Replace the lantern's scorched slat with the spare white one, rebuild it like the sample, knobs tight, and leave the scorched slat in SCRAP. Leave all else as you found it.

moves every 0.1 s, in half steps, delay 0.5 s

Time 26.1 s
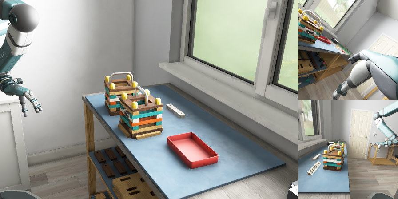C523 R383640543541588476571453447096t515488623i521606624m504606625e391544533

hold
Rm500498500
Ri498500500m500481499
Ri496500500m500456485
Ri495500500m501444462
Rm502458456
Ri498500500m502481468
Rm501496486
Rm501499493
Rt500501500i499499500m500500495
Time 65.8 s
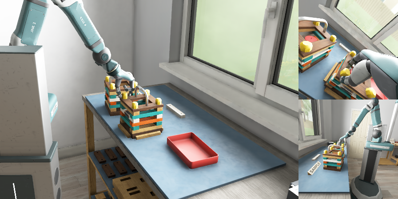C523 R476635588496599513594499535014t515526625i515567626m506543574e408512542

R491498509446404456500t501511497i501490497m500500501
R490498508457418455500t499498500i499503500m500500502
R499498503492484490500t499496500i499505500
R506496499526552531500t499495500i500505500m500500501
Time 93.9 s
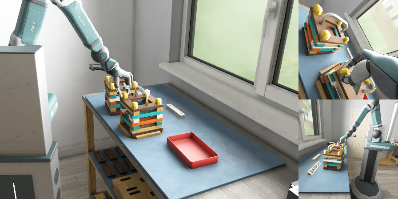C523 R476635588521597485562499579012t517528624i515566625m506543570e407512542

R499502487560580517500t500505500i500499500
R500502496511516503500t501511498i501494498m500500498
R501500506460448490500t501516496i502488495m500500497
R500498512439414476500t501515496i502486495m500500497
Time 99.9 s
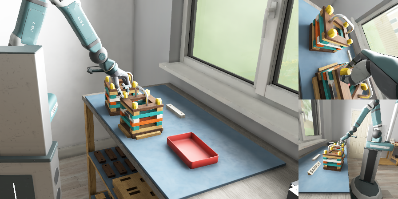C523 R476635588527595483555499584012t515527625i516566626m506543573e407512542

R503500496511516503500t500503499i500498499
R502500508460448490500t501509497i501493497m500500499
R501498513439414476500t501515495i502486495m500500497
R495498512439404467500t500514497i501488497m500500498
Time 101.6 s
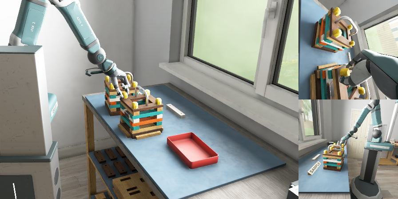C523 R476635588534592482548500588019t516523625i516571626m506544574e406512542

R501502486567592523500
Rt500501500i500493501
R502498504484478495500t501503499i500499499
R501498511445426482500t502510497i501492497m500500497
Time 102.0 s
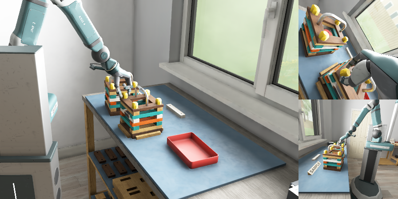C523 R476635588508599492576499565018t516524624i516570625m506544574e407512542

R497500511437408473500t502517495i502487495
R493500508443404463500t500508498i501494499m500500499
R489500508448406451500t497498500i500501501m500500502
R492500507473448471500t495496501i500503501
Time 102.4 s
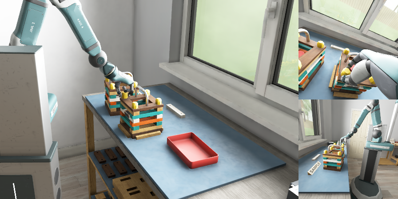C523 R476635587497595532599499512012t514527625i515566626m506544574e408512541

R503498501510522515500t497494500i500504500
R510496497540574540500t499494500i500505500
R510496492553592542500t500498500
R503500489559594534500t500507500i500493500m500500501
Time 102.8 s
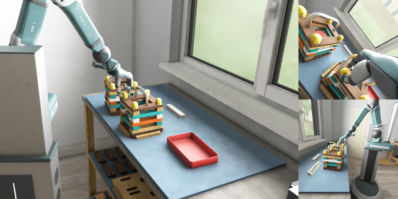C523 R476635587510599491574499567011t520528624i515565625m507544571e407512542

R499502487567592523500t500511500i500493500
Rt500507499i500492499
R503500501482480496500i501495499
R503500510445426482500t502509497i502488496m500500498
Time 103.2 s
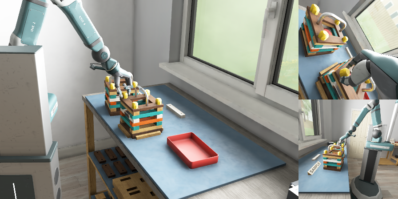C523 R476635588509599492576498565019t515523625i515569626m507544574e407512542

R498498513437408473500t501516495i502483494m500500497
R492498511443406463500t500508498i500493498m500500499
R487500509449406453500t498499500i500502501m500500502
R488500507463428457500t495497501i500504501m500500502
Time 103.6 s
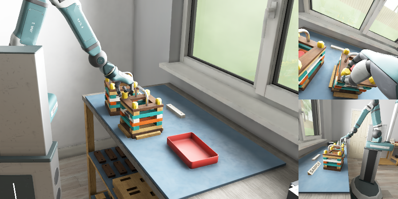C523 R476634587497595532599499512012t514528625i515566626m507544574e408512541

R493500504483464477500t496495500i500505500
Rt498495500i500505500
Rt499498500i500505500
Ri500502500
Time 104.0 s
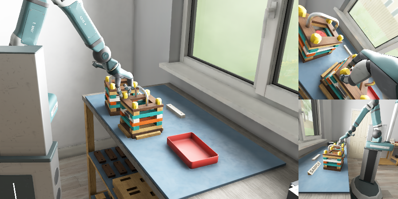C523 R476635588510599491574499567011t520528624i515563625m507544572e408512542

R500502500500500500500t500500499i500501500
Ri500500499
R500500500
hold
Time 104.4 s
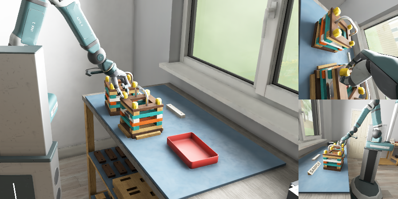C523 R476635588534592482547500588019t515523625i515569626m507544574e406512542

R498500501499498498500
R498502501497492495500
R498502501496492493500t500511500i500489500
hold
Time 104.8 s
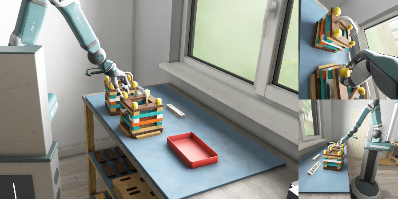C523 R476635588534592482547500588020t515522624i515571626m507544574e407512543

Rt500510500i500490500
Rt500500499i500500499
R500500500t501504498i501497498m500500497
Rt501508497i502493497
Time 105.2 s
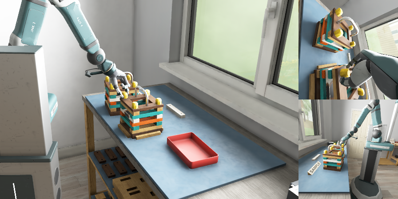C523 R475635588537591482544500590020t515522624i515571625m507544574e407512543

Rm500500497
Rt500510498i501491498m500500497
Rm500500497
Rm500500497
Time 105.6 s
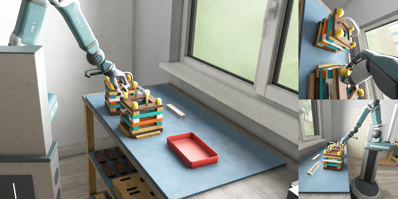C523 R475635588538591482544500590013t515526625i515565626m507544574e407512543

Rm500500497
R500496500
R500494500m500500497
R500492500
R500490500m500500497
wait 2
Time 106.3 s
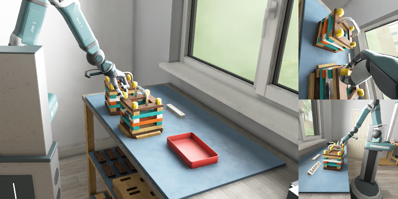C523 R475635588538591482544500590012t515527624i515564625m507544568e407512543

Rt501509498m500501499
hold
R500490500
R500470500
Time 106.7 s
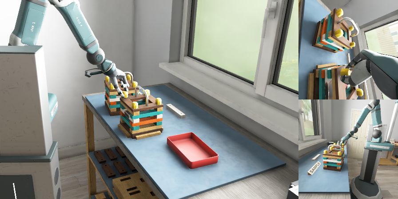C523 R475634588538591482544500590011t515528624i515564625m507544565e406512542

R510460485500504500500
R529464461500512500500
R548480437500520500500
R559494420500526500500
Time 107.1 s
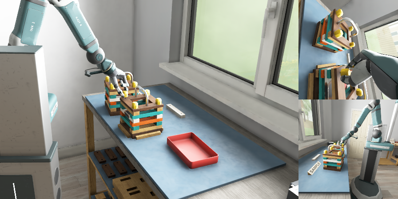C523 R475634588538591482544500590012t515528624i515564625m507545563e405511542

R559504408500528500500
R555506401498528501500
R551506397498528501500
R545506395499528498500
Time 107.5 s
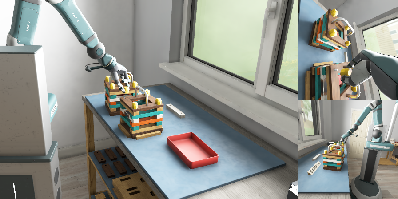C523 R478627584537591480547500588012t515528624i515564625m507545563e401510538

R540506394499528498500
R533506390500528500500
R528510389498528501500
R524520389497526499500
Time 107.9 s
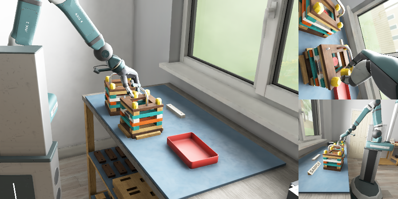C523 R490627567532591473564500577012t515528624i515564625m507545563e404510535

R518540399499524498500
R512564414499520498500
R506586435497514499500
R501600461498508501500
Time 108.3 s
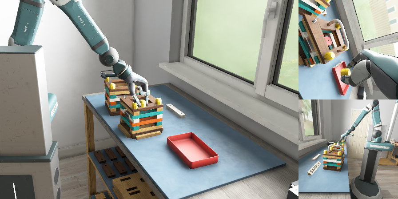C523 R498628545526591468578500562012t515528624i515564625m507545563e408511531

R501606481
R501606493
R499594498
R497574499
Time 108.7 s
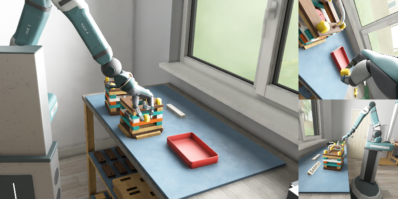C523 R502636525520591464588500548012t515528624i515564625m507545563e418514527

R498554501
R498536501
R500520500t501505499i501496499
R500508500t500501500i500499500
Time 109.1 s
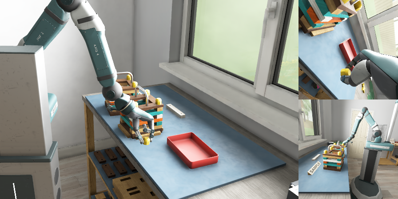C523 R502658520518591462589501545012t515528624i515564625m507545563e438526525

Rt500498500i500502500
Rt500496500i500504500
Rt500493500i500508500m500499503
Rm500499507
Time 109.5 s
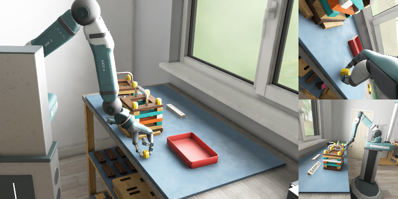C523 R502671519518591462589500545012t515528624i515564625m507545563e448536524

Rt500497500m500498507
Rm499499507
Rm499500505
hold
